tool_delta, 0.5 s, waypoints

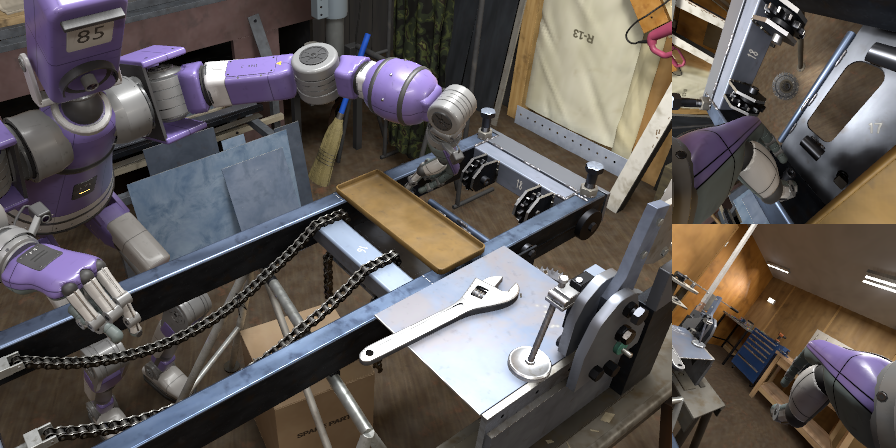R -254 559 530, 54 80 -28, 71 -60 -37, 16, tips 15 25 124, 16 69 125, 7 44 74, -10 40 66. L 157 774 1125, -63 77 11, -70 -51 -50, 16, tips 15 -25 124, 15 -68 125, 6 -44 75, -10 -41 66. Base. Camera 1555, -1 61 79, 100 1 0

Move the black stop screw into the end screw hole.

R500500500500500500501t500499500i500500500m500500500r500500500 L500498512490500505501t500500500i500500500m500500500r500500500 B500500500
